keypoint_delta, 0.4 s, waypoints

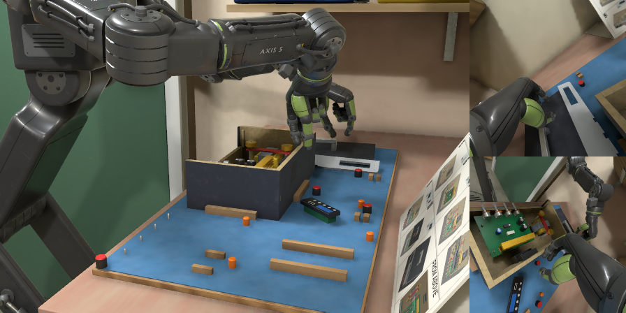R 129 253 941, 13 99 -2, -16 4 99, 21, tips 15 29 124, 24 65 126, 6 65 126, -10 40 66, -22 39 60. L 248 301 1197, 17 98 -6, -93 18 33, 8, tips 15 -31 124, 16 -64 125, 6 -44 74, -10 -40 66, -21 -39 60. Base. Camera 390, 0 29 96, 100 1 0

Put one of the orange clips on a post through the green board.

R547511493483500484523499490t500500500i500500500m500500500r500500500l500500500 L500500500504499498496501501t500500500i500501500m500500500r500500500l500500500 B500500500
